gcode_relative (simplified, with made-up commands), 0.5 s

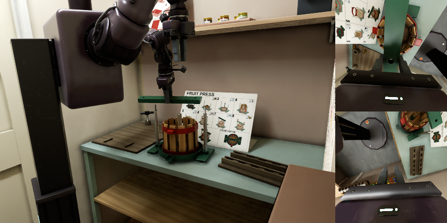R 335 -141 481, 0 0 -100, 99 12 0, 20. L 458 127 285, 18 13 -98, -78 -58 -22, 40. Base. Camera -170 -814 495, 53 81 -23, 83 -56 -5

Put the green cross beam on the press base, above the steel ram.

T1 G91 G1 X0.1 Y0.9 Z0.1
T2 G91 G1 X0.2 Y0.8 Z-0.4 A0.0 B0.0 C0.0 S30.3
M100 (base) 22.7 34.1 -7.9
